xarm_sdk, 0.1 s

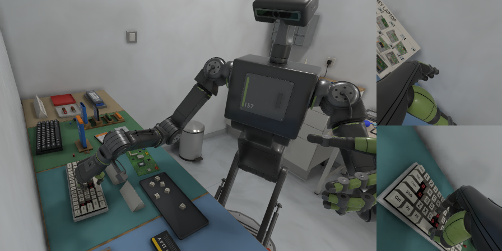R 535 -419 48, -28 -33 -90, 88 -46 -10, 18, tips 15 24 124, 15 70 126, 6 44 74, -9 40 65, -21 39 59. L 524 201 433, 33 -93 -17, -92 -35 14, 96, tips 15 12 123, 21 -106 124, 4 -106 125, -13 -107 122, -28 -104 102. Base. Camera 895 165 633, -77 -45 -46, -54 84 8
right.set_servo_cartesian([534.8, -418.7, 47.8, -173.5, 24.7, 65.0])
right.set_gripper_position(158)
right.move_thumb(14.8, 24.0, 124.3)
right.move_index(15.0, 70.0, 126.1)
right.move_middle(6.3, 43.7, 74.1)
right.move_ring(-9.5, 39.9, 65.5)
right.move_little(-21.5, 38.9, 59.1)
left.set_servo_cartesian([523.6, 201.4, 432.8, 140.0, -77.1, -29.8])
left.set_gripper_position(850)
left.move_thumb(15.0, 12.0, 123.1)
left.move_index(21.1, -105.6, 124.2)
left.move_middle(4.0, -106.2, 125.3)
left.move_ring(-12.6, -106.9, 121.5)
left.move_little(-28.2, -104.4, 102.2)
base.move(0.0, 0.0, 0.0)

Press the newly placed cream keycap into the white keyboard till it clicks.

right.set_servo_cartesian([529.5, -408.2, 69.0, -173.0, 23.5, 70.5])
right.set_gripper_position(183)
right.move_thumb(14.7, 23.5, 124.8)
right.move_index(15.1, 74.7, 127.0)
right.move_middle(6.3, 43.9, 74.8)
right.move_ring(-9.5, 40.0, 65.6)
right.move_little(-21.1, 38.9, 58.9)
left.set_servo_cartesian([525.7, 199.9, 432.5, 140.0, -77.1, -29.7])
base.move(0.1, -0.1, 0.0)
